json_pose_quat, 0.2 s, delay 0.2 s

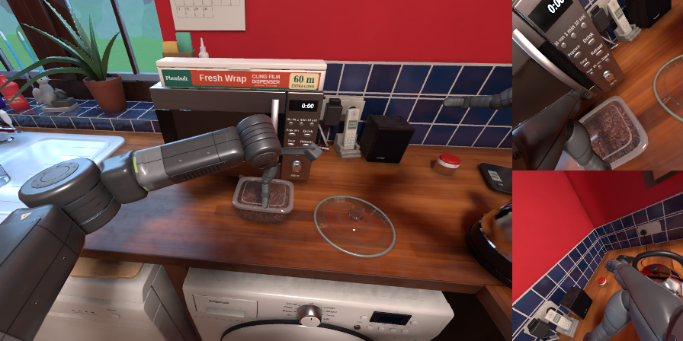R 477 -403 1259, 90 8 -42, 9 -100 0, 96, tips 15 -36 106, 21 130 107, 4 130 108, -13 131 104, -30 123 86. L 545 -35 1006, 0 1 -100, -99 15 0, 96, tips 15 34 108, 21 -128 109, 4 -128 110, -13 -129 106, -30 -123 85. Base. Head 0 34. Camera 103 -2 1391, 80 0 -60, 0 -100 0
{"right": {"position": [0.477, -0.403, 1.259], "rotation": [0.024, -0.843, -0.036, -0.537], "gripper": 0.096, "thumb": [0.015, -0.036, 0.106], "index": [0.021, 0.130, 0.107], "middle": [0.004, 0.130, 0.108], "ring": [-0.013, 0.131, 0.104], "little": [-0.030, 0.123, 0.086]}, "left": {"position": [0.545, -0.035, 1.006], "rotation": [0.001, -0.653, 0.758, 0.004], "gripper": 0.096, "thumb": [0.015, 0.034, 0.108], "index": [0.021, -0.128, 0.109], "middle": [0.004, -0.128, 0.110], "ring": [-0.013, -0.129, 0.106], "little": [-0.030, -0.123, 0.085]}, "base": [0.000, 0.000, 0.000], "head": [0.000, 0.600]}

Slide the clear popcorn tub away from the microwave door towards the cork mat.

{"right": {"index": [0.021, 0.130, 0.108], "middle": [0.004, 0.131, 0.108], "little": [-0.031, 0.125, 0.084]}, "left": {"position": [0.546, -0.016, 0.985], "thumb": [0.014, 0.035, 0.109], "index": [0.021, -0.128, 0.108], "little": [-0.030, -0.124, 0.086]}, "head": [-0.002, 0.599]}
